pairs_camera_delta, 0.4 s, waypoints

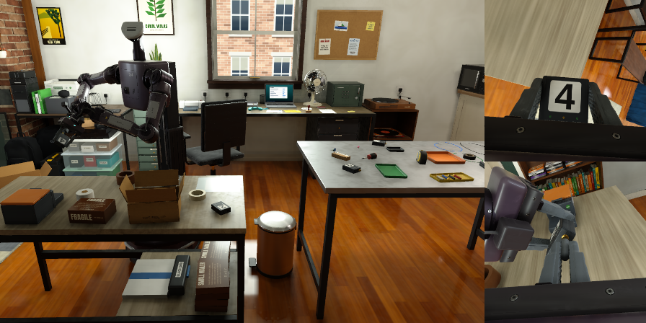R -956 -164 1804, 6 63 -77, -98 18 6, 9. L -934 -101 1732, -52 84 -17, -69 -53 -49, 54. Base. Camera 710, 1 -94 -34

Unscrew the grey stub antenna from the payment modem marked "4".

R: position x=+1 y=-2 z=-1 rotation rx=-3.9 ry=-34.8 rz=+42.9 grip=-8 | L: position x=+0 y=+1 z=+1 rotation rx=-0.5 ry=+0.3 rz=-0.2 grip=-10 | base forward=+0 left=+0 turn_left=+0.0
